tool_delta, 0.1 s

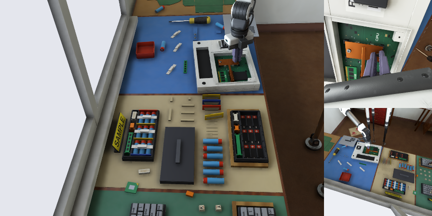R 252 876 1186, -1 100 0, 93 1 36, 8. Base. Camera 1679, -5 69 72, 100 8 0

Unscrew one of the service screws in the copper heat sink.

R500500500500500434492 B500500500
